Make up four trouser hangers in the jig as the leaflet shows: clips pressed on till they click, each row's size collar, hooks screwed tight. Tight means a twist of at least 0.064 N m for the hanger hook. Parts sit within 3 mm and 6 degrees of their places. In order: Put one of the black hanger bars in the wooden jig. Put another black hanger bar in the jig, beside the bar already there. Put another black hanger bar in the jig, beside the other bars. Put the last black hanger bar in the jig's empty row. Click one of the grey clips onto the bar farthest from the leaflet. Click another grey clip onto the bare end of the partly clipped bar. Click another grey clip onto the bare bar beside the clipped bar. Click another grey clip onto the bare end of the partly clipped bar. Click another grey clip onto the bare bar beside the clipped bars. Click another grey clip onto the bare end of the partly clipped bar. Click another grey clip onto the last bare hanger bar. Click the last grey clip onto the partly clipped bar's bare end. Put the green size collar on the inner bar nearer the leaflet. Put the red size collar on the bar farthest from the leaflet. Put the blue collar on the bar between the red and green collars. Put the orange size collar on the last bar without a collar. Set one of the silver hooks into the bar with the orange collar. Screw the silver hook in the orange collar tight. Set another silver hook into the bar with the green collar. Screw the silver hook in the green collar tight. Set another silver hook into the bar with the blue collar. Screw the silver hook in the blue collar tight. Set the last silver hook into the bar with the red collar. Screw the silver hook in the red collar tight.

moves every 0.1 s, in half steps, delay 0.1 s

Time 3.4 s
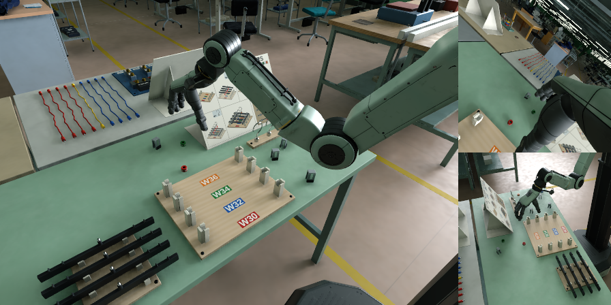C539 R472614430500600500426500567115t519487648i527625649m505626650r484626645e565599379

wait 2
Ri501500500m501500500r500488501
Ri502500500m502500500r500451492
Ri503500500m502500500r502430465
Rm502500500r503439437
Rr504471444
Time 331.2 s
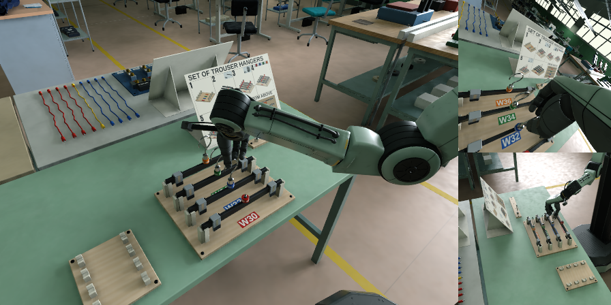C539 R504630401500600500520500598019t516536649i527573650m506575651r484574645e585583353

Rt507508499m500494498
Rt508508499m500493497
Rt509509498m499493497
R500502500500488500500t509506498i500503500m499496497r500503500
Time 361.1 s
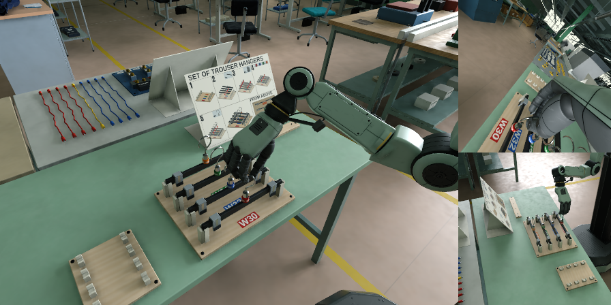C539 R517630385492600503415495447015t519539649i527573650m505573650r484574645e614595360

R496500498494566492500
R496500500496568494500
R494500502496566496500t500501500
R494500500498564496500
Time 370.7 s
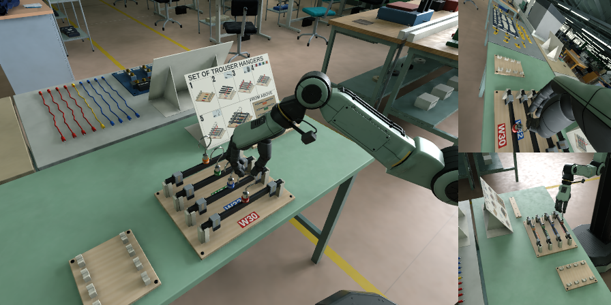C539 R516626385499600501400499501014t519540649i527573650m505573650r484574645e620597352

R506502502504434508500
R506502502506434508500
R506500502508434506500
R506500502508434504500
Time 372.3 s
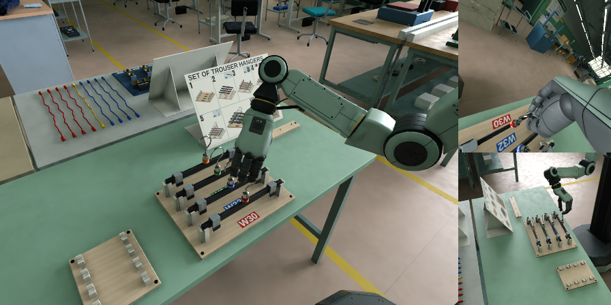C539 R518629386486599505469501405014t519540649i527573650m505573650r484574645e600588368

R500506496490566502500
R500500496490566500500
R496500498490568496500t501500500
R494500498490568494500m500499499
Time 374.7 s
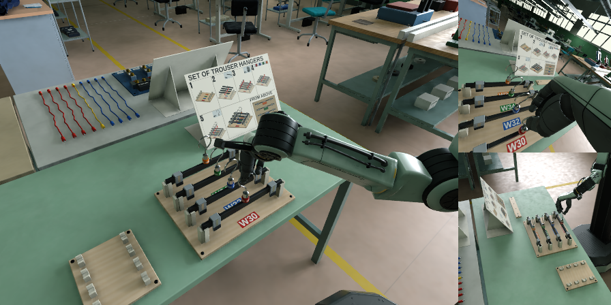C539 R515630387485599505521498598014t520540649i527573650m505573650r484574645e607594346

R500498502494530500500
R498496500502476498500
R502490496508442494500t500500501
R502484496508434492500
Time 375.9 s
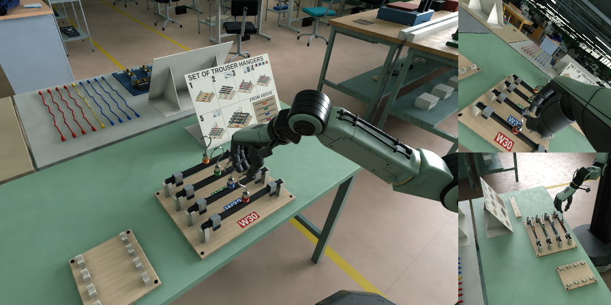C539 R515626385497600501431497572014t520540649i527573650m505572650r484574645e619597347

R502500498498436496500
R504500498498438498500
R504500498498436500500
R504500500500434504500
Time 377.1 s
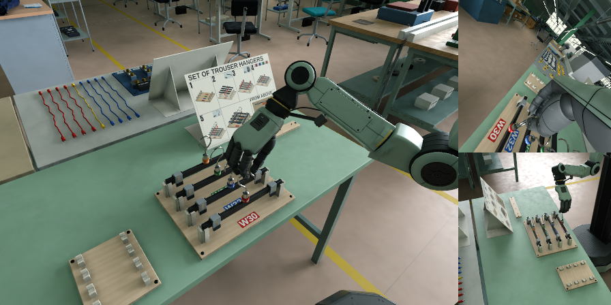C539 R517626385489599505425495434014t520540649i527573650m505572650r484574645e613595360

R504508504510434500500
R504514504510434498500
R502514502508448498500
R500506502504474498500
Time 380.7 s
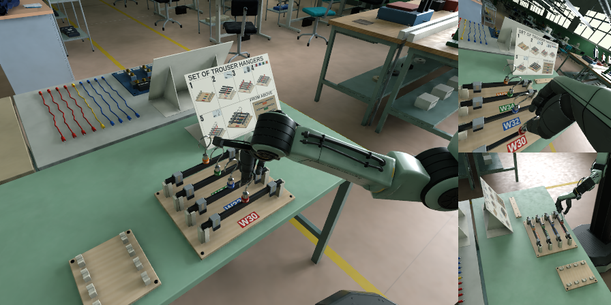C539 R515630387485599505520498598019t516536649i527573650m505575650r484574645e606594346

R500502500498504500500t507507499
Rt508508499m500493498
Rt508509499
R500504500500494498500t509507499i500503500m499495498r500503500
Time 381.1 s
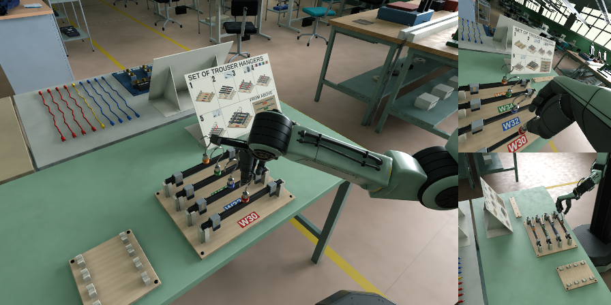C539 R515630387485599505523498597019t516536649i527573650m506576651r484574645e604593346

R498504498502472496500t509503498i500506500m499499497r500506500
R500502496504454494500t509498498i500509500m499504497r500509500
R500500496506444492500t508492498i500511500m499509498r500510500
R500490498504446494500t503486499i500511500m500513499r500511500
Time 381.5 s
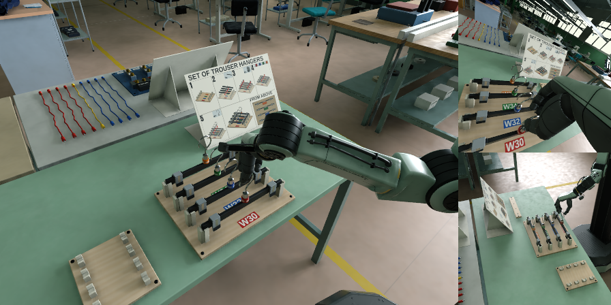C539 R515630386488599504492495600027t525535648i527582650m504579648r484582645e611596346

R500472500502468496500t496485501i500511500m500514501r500511500
R508456498t494486501i500510500m501512501r500511500
R528454489498500496500m501507502r500507500
R551458480496502490500
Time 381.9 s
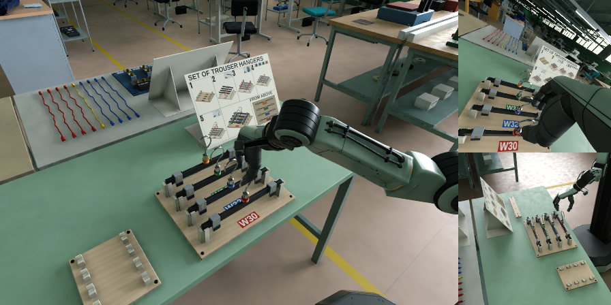C539 R516623386490599503478495597056t522519648i527593650m505594649r484594645e614596346

R573462475495504486500t499499500
R579468473494502488500
R563478478496500492500
R541486485498502494500
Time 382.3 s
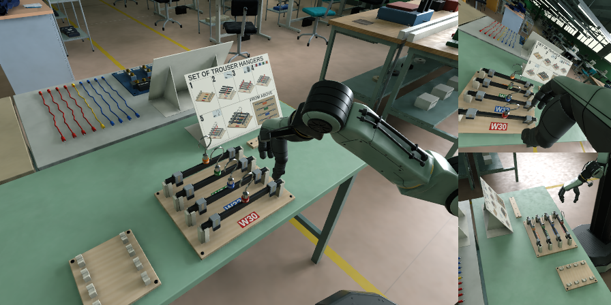C539 R533615380498600500479500598060t520517648i527595650m505596650r484596645e621598344

R518494493
hold
R500500500
hold
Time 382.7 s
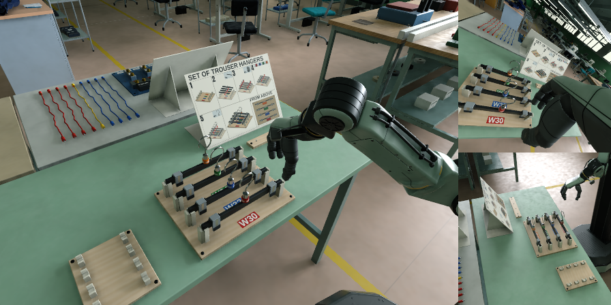C539 R535614379499600500480500598060t520517648i527595650m505596650r484596645e622598344

hold
hold
hold
hold
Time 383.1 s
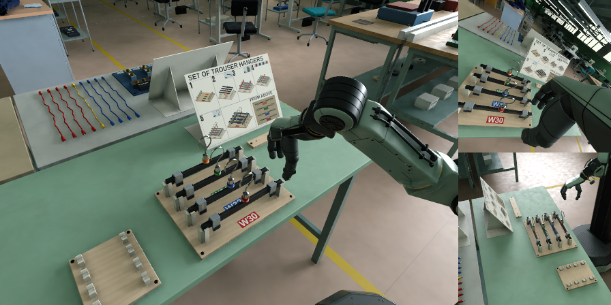C539 R536614379499600500480500598060t520517648i527595650m505596650r484596645e621598344

hold
hold
hold
hold
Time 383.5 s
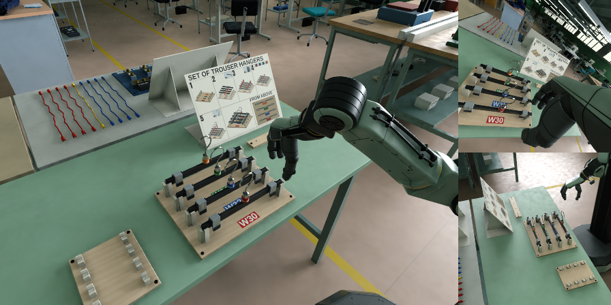C539 R536614379499600500480500598060t520517648i527595650m505596650r484596645e621598344

hold
hold
hold
hold
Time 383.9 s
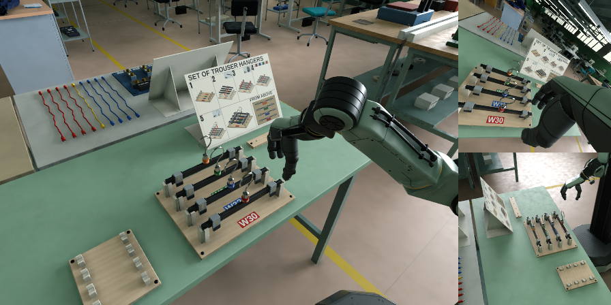C539 R536614379499600500480500598060t520517648i527595650m505596650r484596645e621598344

done
